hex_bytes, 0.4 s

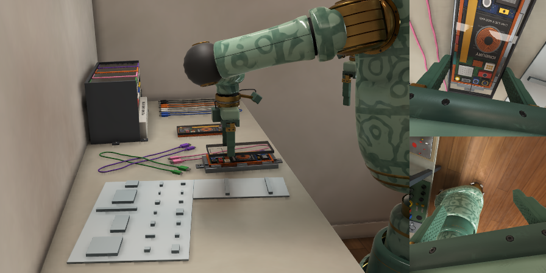R 473 395 1565, 1 100 -1, 76 0 65, 110. L 52 468 1347, 0 100 0, 9 0 -100, 84. Base. Camera 1285, -1 31 95, 100 3 0

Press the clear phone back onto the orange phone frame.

8008008008008008000008007E48337E880D7F153B800800800
